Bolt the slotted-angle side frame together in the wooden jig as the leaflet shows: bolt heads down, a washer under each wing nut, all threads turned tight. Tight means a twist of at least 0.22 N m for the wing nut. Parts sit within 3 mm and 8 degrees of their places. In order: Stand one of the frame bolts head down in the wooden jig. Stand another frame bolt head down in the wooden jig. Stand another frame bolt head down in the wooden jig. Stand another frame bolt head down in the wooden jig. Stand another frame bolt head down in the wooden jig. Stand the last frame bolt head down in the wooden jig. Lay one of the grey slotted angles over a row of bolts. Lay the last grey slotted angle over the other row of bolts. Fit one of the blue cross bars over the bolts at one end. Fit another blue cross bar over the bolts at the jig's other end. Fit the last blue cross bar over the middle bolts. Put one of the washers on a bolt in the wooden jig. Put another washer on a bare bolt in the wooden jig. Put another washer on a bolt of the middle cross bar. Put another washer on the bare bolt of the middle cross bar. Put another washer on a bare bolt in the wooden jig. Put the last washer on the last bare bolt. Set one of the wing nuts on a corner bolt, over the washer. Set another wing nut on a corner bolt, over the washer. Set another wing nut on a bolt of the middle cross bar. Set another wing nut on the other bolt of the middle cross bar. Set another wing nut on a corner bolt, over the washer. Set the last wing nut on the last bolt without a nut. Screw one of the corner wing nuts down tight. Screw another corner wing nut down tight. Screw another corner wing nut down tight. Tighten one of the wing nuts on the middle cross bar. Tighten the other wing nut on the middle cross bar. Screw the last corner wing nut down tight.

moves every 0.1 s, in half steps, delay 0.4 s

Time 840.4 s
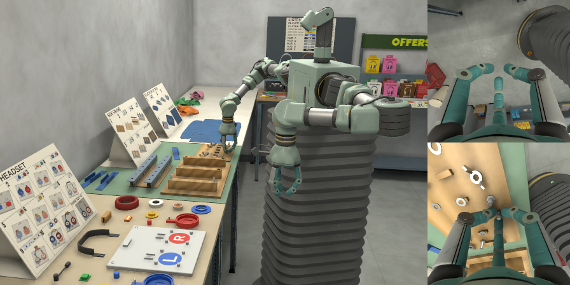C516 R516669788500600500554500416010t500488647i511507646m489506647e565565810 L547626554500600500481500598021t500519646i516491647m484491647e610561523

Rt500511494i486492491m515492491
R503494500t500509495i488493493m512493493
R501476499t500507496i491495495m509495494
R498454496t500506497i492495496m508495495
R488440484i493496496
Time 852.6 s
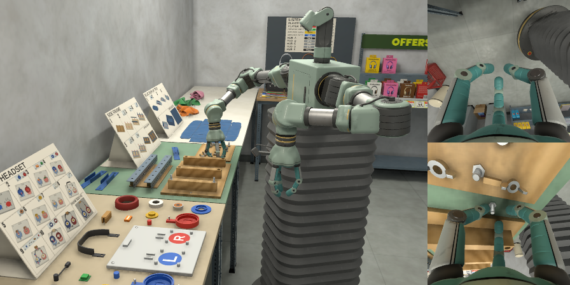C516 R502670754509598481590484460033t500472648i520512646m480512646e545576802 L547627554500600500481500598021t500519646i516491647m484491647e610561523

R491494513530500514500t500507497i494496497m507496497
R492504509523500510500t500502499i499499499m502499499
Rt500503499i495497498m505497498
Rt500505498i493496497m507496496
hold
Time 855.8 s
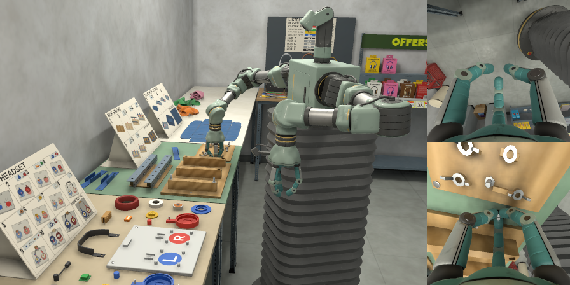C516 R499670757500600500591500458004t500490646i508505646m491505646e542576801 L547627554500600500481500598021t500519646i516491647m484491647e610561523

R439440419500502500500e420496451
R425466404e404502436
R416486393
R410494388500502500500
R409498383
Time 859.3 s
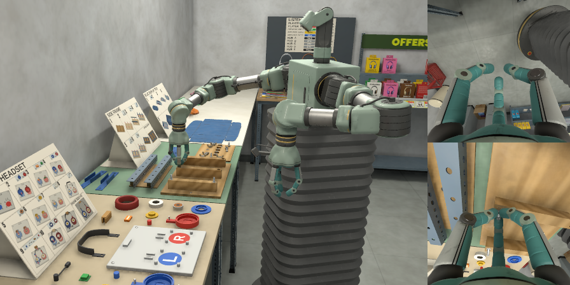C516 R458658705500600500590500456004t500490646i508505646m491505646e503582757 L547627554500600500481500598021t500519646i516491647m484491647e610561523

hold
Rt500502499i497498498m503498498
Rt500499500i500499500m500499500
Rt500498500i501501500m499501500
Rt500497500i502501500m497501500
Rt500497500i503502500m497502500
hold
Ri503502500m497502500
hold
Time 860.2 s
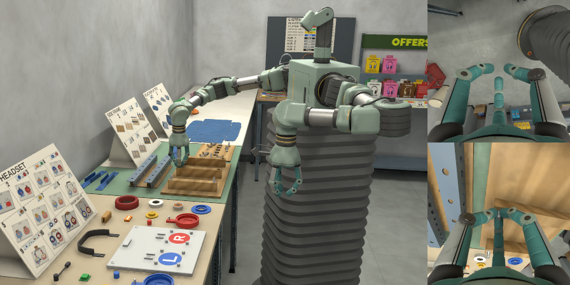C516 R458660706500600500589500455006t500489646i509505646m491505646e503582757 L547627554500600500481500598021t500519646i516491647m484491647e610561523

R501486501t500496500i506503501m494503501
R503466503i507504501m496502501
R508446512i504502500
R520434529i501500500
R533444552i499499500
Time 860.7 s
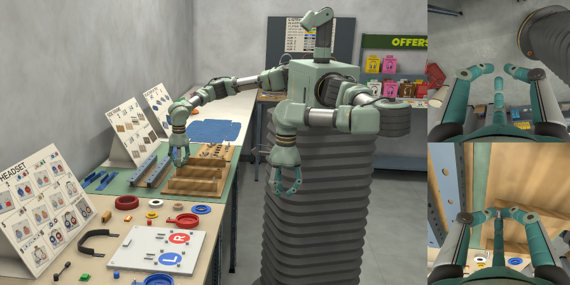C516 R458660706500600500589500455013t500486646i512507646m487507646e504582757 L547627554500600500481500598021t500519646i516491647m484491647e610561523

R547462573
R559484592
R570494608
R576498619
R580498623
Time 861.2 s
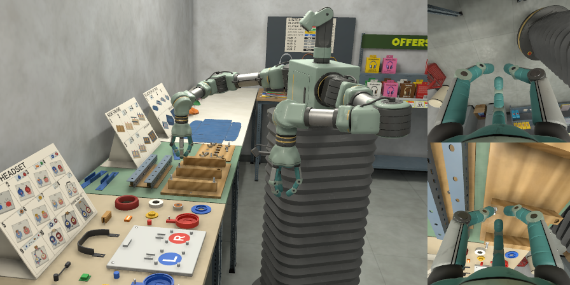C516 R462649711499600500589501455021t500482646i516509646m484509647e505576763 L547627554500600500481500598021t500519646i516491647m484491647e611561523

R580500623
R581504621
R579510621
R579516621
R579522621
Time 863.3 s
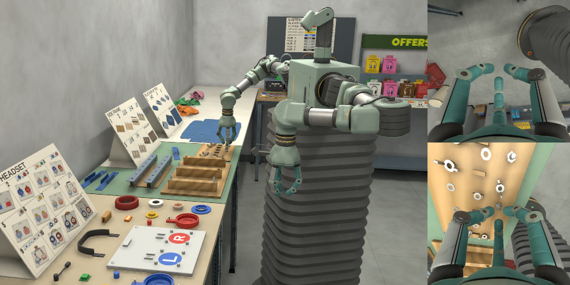C516 R516661796500600500589500455020t500482646i516509646m484509647e571561812 L547626554500600500481500598021t500519646i516491647m484491647e610561523

hold
hold
R501498499
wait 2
R503514500
R503530500
R504542498
R503540500t500504500i497498500m504498500
R503528500t500505500i496498500m505497500
Ri496498500
Rt500505500i496498500m505497500
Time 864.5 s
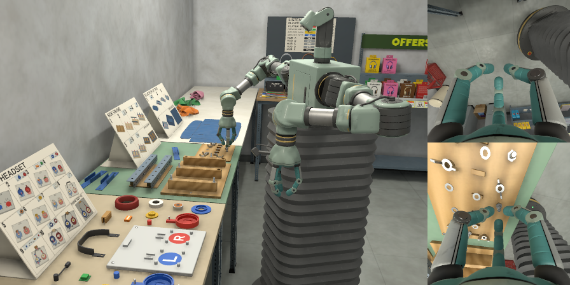C516 R516663796500600500589500455020t500482646i516509646m484509647e570562811 L547626554500600500481500598021t500519646i516491647m484491647e610561523

Ri496498500
Rt500502499i497498498m504498498
Rt500506497i491495496m509495495
Rt500510495i487493493m514492492
R501494499t500510495i487493493m513492492
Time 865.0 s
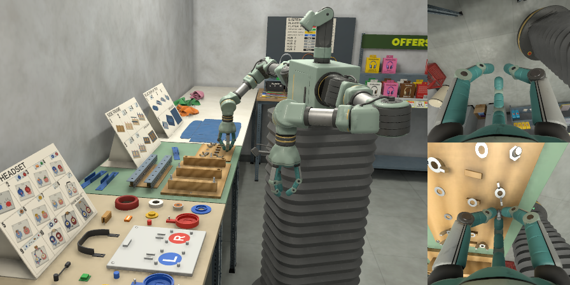C516 R516669796500600500589500455010t500488647i512507647m489506647e567564811 L547626554500600500481500598021t500519646i516491647m484491647e610561523

R501474499t500510495i487493492
R500452494t500509496i489494493m512493493
R491438481500498500500t500508496i490494494m511494494
R478438458500496500500t500507496i490495494m510494494
R460448428500494500500i491495495m509495494
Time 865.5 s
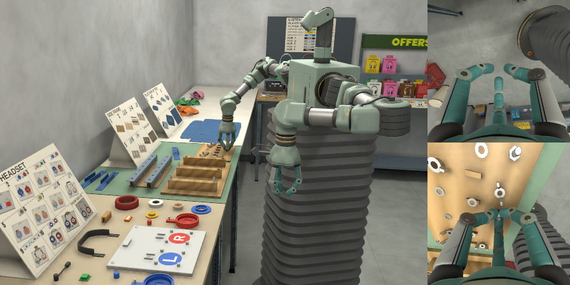C516 R516669796500600500589500455003t500491646i509505646m492504646e567564811 L547626554500600500481500598021t500519646i516491647m484491647e610561523

R448460403500494500500t500506497i492496496m508495495
R436466384500494500500
R430466373500492500500t500507497i491495495m509495495
R431466366500492500500e391530462
R435466361500492500500
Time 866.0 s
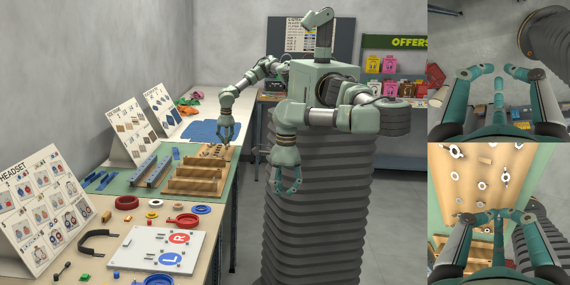C516 R512658790500600500590500457003t500491646i509505646m492504646e568562811 L547626554500600500481500598021t500519646i516491647m484491647e610561523

R450470356500492500500t500506497i492496495m508495495
R471476351500490500500m507495496
R498484346500490500500t500505497i493496496
R516490346500492500500m507496496
R530496346499492501500e405524418
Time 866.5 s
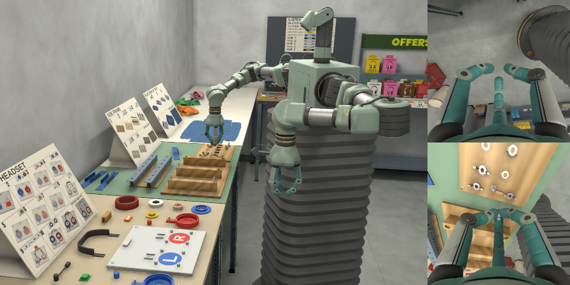C516 R497651761500600500592500462003t500491646i509505646m492504646e548569804 L547627554500600500481500598021t500519646i516491647m484491647e610561523

R536502348497492500500t500507497i492496496m508495496
R537510357497492500500i491495495m509495495
R534520371499492499500t500508496m509494494
R525524398500494500500t500507496
R518522430500496500500i492496495m508495495
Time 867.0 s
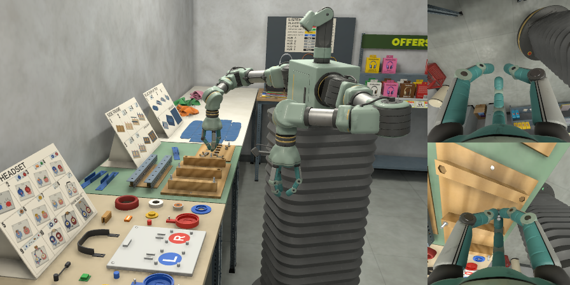C516 R496648727500600501595500468003t500491646i509505646m492504646e525574789 L547627554500600500481500598021t500519646i516491647m484491647e610561523

R511514464t500506497i492496496m507495496
R507504487i492495495m508495495
Rt500507497i491495495m509494495
hold
R501498501
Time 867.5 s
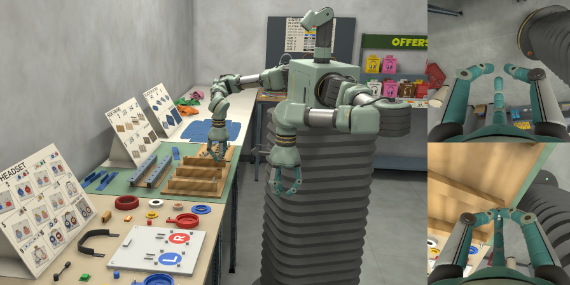C516 R502652700500600500596500473003t500491646i509505646m492504646e510582769 L547627554500600500481500598021t500519646i516491647m484491647e610561523

Ri492495495m508495495
Rt500506497i492496496
R500498503i493496496m507495496
Rt500505497
R502498504m506496496
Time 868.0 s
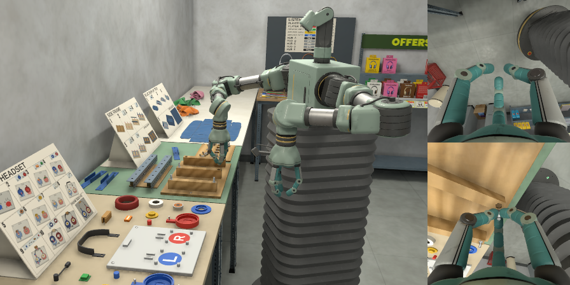C516 R503653698500600500596500474003t500491646i509505646m492504646e509583767 L547627554500600500481500598021t500519646i516491647m484491647e610561523

hold
Rt500506497
Rt500507496i492495495m508495495
Rt500508496i491495495m509494495
R501504501
R503512503t500508496i490494494m510494494
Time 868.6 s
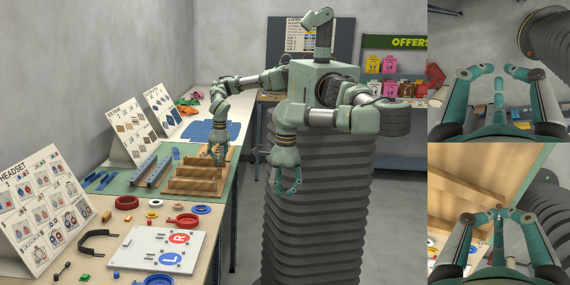C516 R503653698500600500596500474003t500491646i509505646m492504646e509583768 L547627554500600500481500598021t500519646i516491647m484491647e610561523

R503520503
R503524503
R501524501
R501524501
R501518501
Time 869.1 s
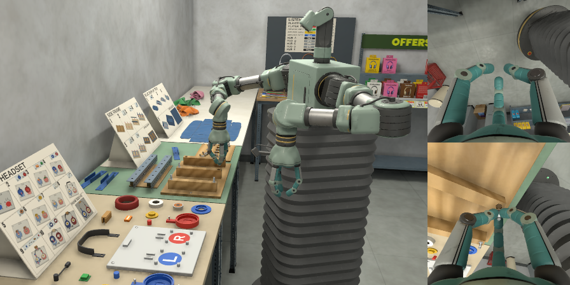C516 R503654698500600500596500474003t500491646i509505646m492504646e509583768 L547627554500600500481500598021t500519646i516491647m484491647e610561523

R501510501
hold
hold
Rt500506497i493496496m507495496
Rt500502499i498499499m503498499
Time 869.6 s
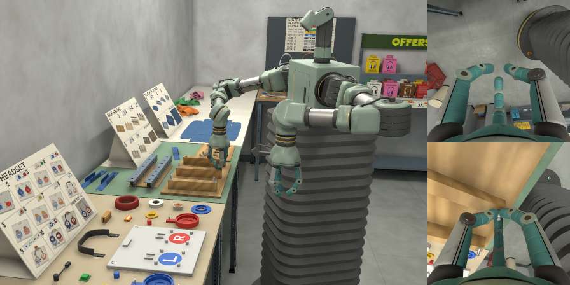C516 R503659698500600500596500474003t500491646i508504645m492504646e510587767 L547627554500600500481500598021t500519646i516491647m484491647e610561523

Rt500499500i501500500m499500500
Rt500498500i502501500m498501500
Rt500497500i502501500m497502500
Ri502501500
Ri501501500
hold
R503496503t500495500i503502500m495503500
R502478504t500493501m493504501
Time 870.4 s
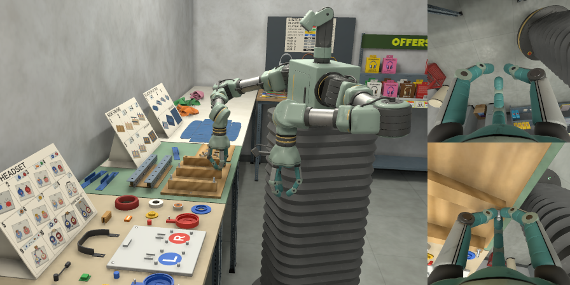C516 R503660698500600500596500474007t500488646i511506646m490505646e510587767 L547627554500600500481500598021t500519646i516491647m484491647e610561523

R502456507i503502501m494504501
R504438522t500498501i502502501m498502501
R509436546
R513452574i501501500
R517474597
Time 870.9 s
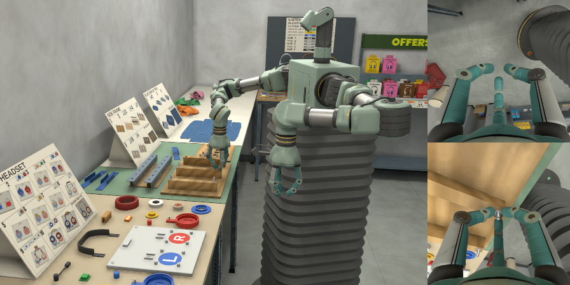C516 R503658699500600500596500474017t500483646i513507646m485508646e510586767 L547627554500600500481500598021t500519646i516491647m484491647e610561523

R519490618
R521496634
R523498643
R522500645
R522504645
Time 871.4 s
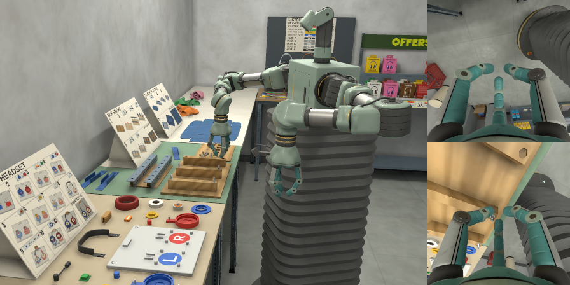C516 R505648712500600500596500474020t500482647i515509646m484509647e516578779 L547627554500600500481500598021t500519646i516491647m484491647e610561523

R522508645
R523514643
R523518643
R523520643
R523522643
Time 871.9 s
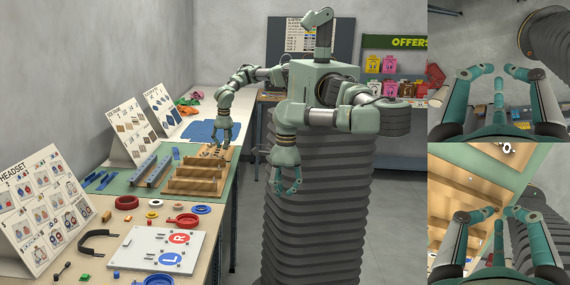C516 R509649744500600500596500474021t500482647i515509646m484509647e541571801 L547626554500600500481500598021t500519646i516491647m484491647e610561523

R523522643
R524524642e561484510 Le497498500
R521522642
R521522639
R522520632
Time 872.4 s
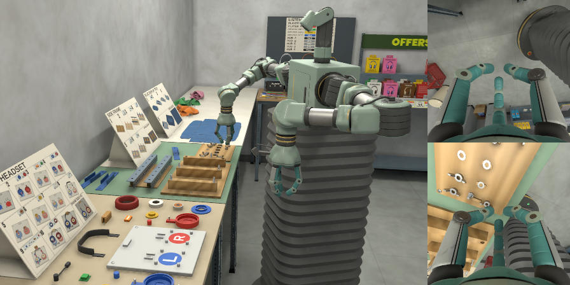C516 R514653776500600499596500474021t500482647i515509646m484509647e565563810 L547626554500600500481500598021t500519646i516491647m484491647e610561523

R521520619
R515514593
R511508567
R507504537
hold
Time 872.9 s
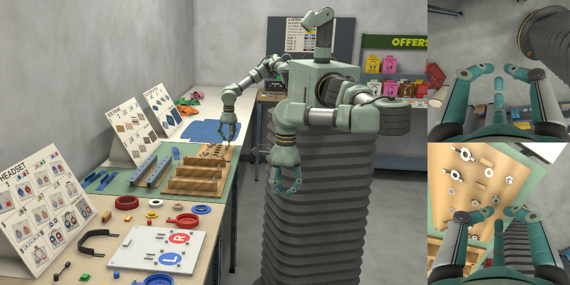C516 R518659807500600499596499474021t500482647i515509646m484509647e576560812 L547626554500600500481500598021t500519646i516491647m484491647e610561523

R501498501
hold
hold
hold
hold
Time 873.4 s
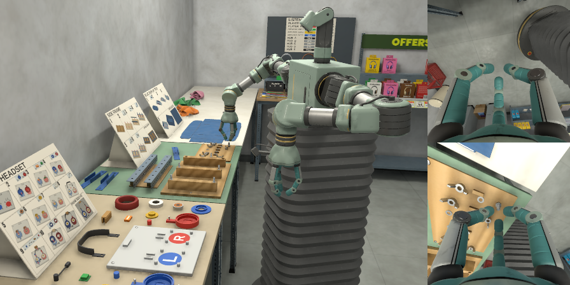C516 R520661819500600500596500474021t500482647i515509646m484509647e576560812 L547626554500600500481500598021t500519646i516491647m484491647e610561523

R503496497
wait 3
R501514499
R500530500
R500542500
R500540500t500505500i497498500m504498500
R503526500m505497500
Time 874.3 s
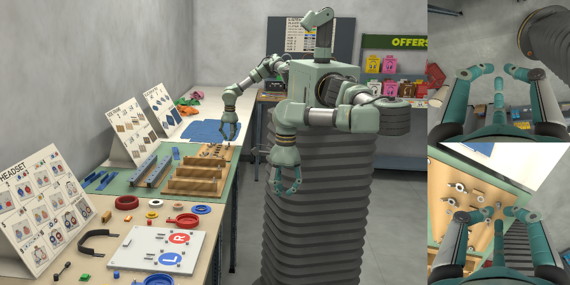C516 R520661819500600500596500474021t500482647i515509646m484509647e576560812 L547626554500600500481500598021t500519646i516491647m484491647e610561523

Rt500506500i496498501
Rt500505500i496498500m505497500
Ri496497500
Rt500503499i496497498m504497498
R501494499t500507497i492495496m508495495
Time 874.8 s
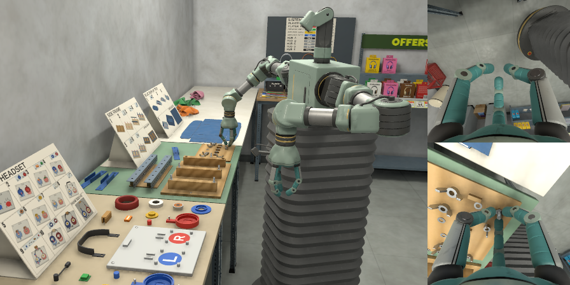C516 R520669819500600500596500474013t500486647i513508646m487507647e571563812 L547626554500600500481500598021t500519646i516491647m484491647e610561523

R501474499t500507496i492496495m509495495
R498454496t500506497i493496496m507496496
R491440481500498500500i494497497
R478442458500496500500i494496497
R463454431500494500500m507496496
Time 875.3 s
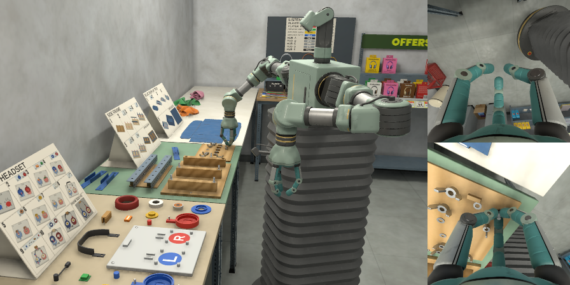C516 R520669819500600500596500474004t500491646i509505646m492505646e571563812 L547626554500600500481500598021t500519646i516491647m484491647e610561523

R449468407500492500500
R436476387500492500500
R431478374500490500500
R436476363500490500500
R449474358500490500500
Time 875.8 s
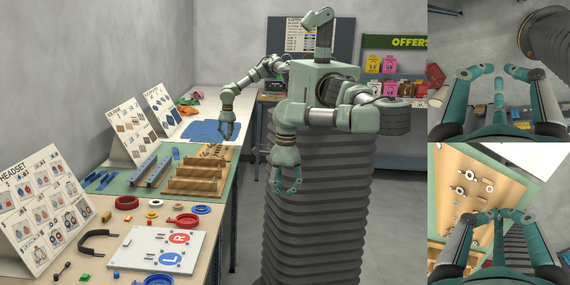C516 R515658810500600500597500476003t500491646i509505646m492505646e575560812 L547626554500600500481500598021t500519646i516491647m484491647e610561523

R471474351500490500500
R495474349500488500500e431516480
R518476348500488500500
R531480352499490501500
R537496357499490499500 L503498500
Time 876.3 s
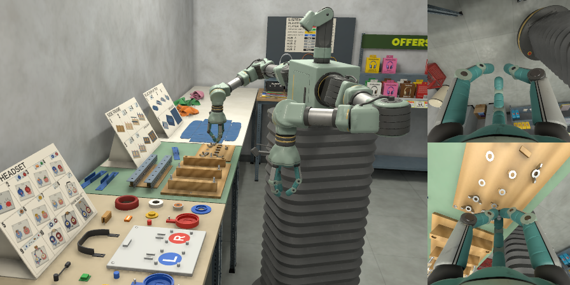C516 R501653781500600500599500483003t500491646i509505646m492505646e561565809 L547627554500600500481500598021t500519646i516491647m484491647e610561523

R536510370499490499500
R528516398m507497497
R520516428499496501500
R513510463
R506504484
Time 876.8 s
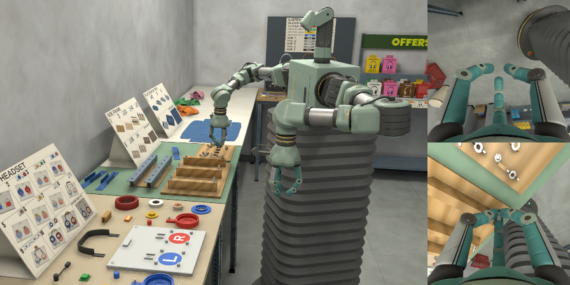C516 R505650748500600500600500492003t500491646i509505646m492505646e546569804 L547626554500600500481500598021t500519646i516491647m484491647e610561523

hold
Rt500504498m506497497
R501498501i495496497
Rm505497497
hold
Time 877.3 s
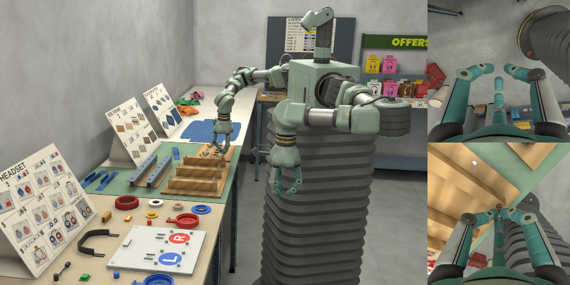C516 R509653735499600500600501494004t500491646i509505646m492505646e536574797 L547627554500600500481500598021t500519646i516491647m484491647e610561523

hold
R503498503
hold
hold
hold
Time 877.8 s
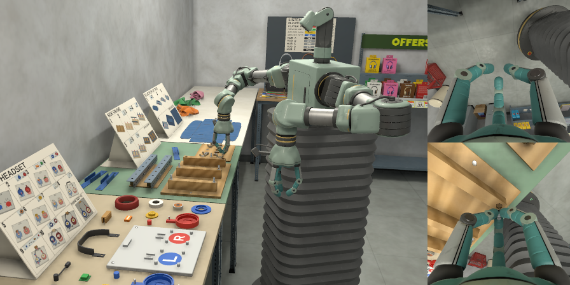C516 R508653735500600500600500494004t500491646i509505646m492505646e536574797 L547627554500600500481500598021t500519646i516491647m484491647e610561523

R500508500
R501518499
R503524500
R503524500
R501524501
R501522501i494497497m506497497
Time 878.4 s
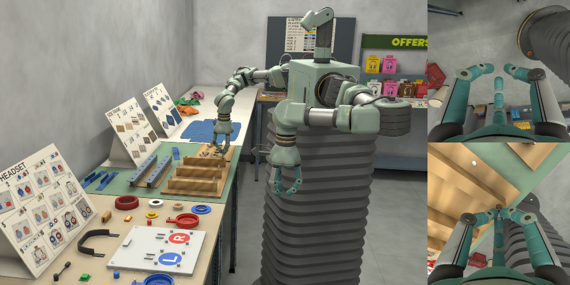C516 R508654735499600500600500494004t500491646i509505646m492505646e536574797 L547627554500600500481500598021t500519646i516491647m484491647e610561523

R501514501
hold
hold
Ri495497498m504498498
Rt500501499i498499499m501499499
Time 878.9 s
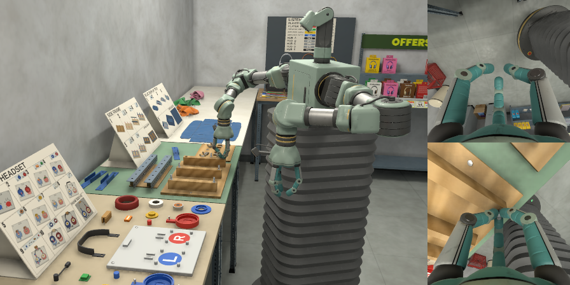C516 R509659735500600500600500494004t500491646i509505646m492505646e535577796 L547627554500600500481500598021t500519646i516491647m484491647e610561523

Rt500499500i501500500m499500500
Rt500498500i502501500m498501500
Rt500497500i503502500m497502500
R503500500t500497500i503502500
Rt500497500
Ri503501500m498502500
R501496501t500494501i505503501m495503501
R501480501t500493501i506503501m494504501
R499458504500502500500t500493501i503502501m496502501
R495440517500510500500t500498500m499500500e512466514
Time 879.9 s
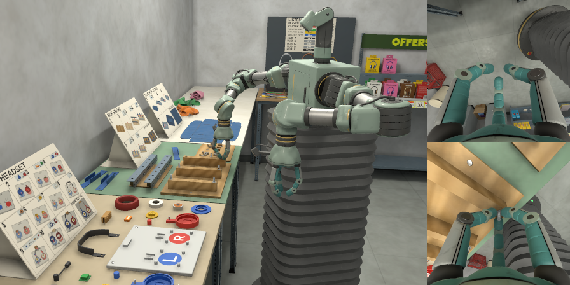C516 R509660735499600500600501494010t500487646i512507646m489506646e535577796 L547627554500600500481500598021t500519646i516491647m484491647e610561523

R487434537500520500500t500501500i499500500
R479452562500536500500
R470480583500548500500
R462514604500560500500
R458538614500566500500
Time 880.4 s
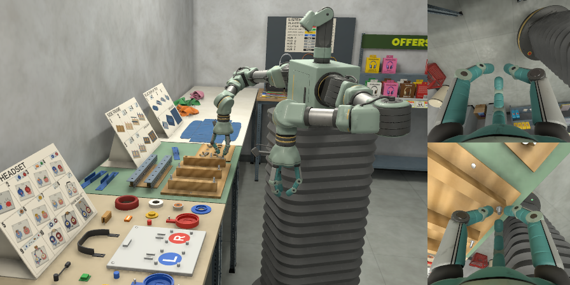C516 R508653737499600500600501491022t500480647i517510647m484509647e536575797 L547627554500600500481500598021t500519646i516491647m484491647e610561523

R459550612500564500500
R463552599500558500500
R472542578500544500500
R480530555501532501500
R490514529
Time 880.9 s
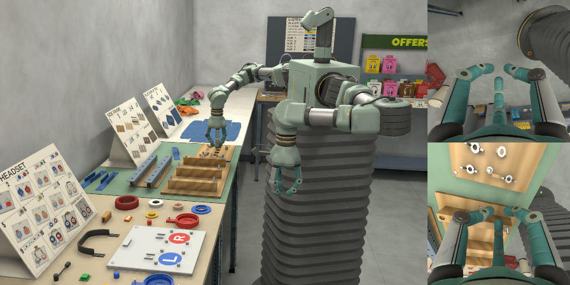C516 R500653757500600500588500452021t500482647i516510647m484509647e546570804 L547626554500600500481500598021t500519646i516491647m484491647e610561523

R498504511
hold
hold
R503498500500500500500
R501500501
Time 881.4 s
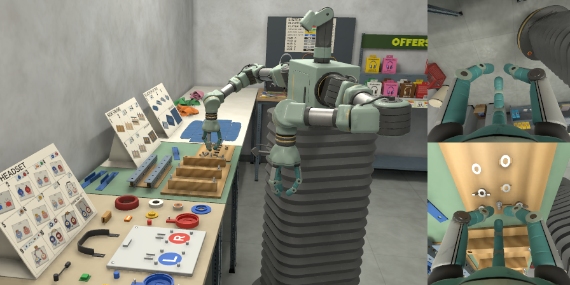C516 R494661771500600500571500430021t500482647i516510647m484509647e549571804 L547626554500600500481500598021t500519646i516491647m484491647e610561523

R503514500
R503530500
R503540500
R503540500
R503526500
hold
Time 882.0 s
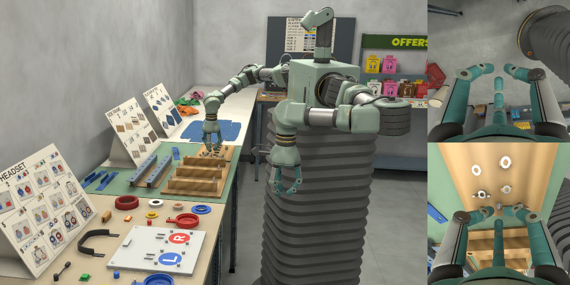C516 R494662771500600500571500429021t500482647i516510647m484509647e549572804 L547626554500600500481500598021t500519646i516491647m484491647e610561523

hold
Rt500504500i496498500m504498500
Rt500505500i496497500
Rt500505500i496497500m504498500
Rt500505500i495497500m505497500
